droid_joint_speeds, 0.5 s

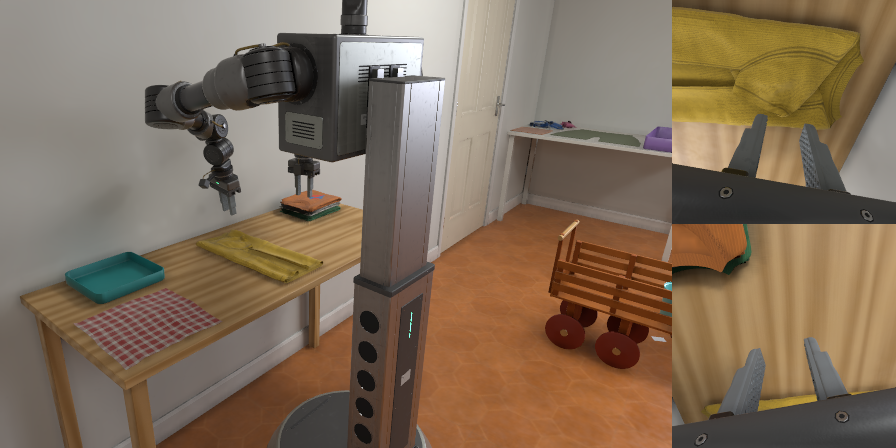R joints 74 37 -102 102 -72 -16 53, 460 -259 152, -1 0 -100, -98 -18 1, 39. L joints 76 8 -106 79 -58 -10 63, 529 30 143, 6 -18 -98, 99 -8 8, 33. Torso joints 905. Base. Camera -729 986 692, 60 -72 -36, -76 -65 3

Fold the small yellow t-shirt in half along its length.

[0.00, 0.00, 0.00, 0.00, 0.00, 0.00, 0.00, 0.64, 0.31, 0.04, -0.18, -0.10, -0.18, 0.38, 0.13, 0.70, -0.001, 0.000, 0.000, 0.000]
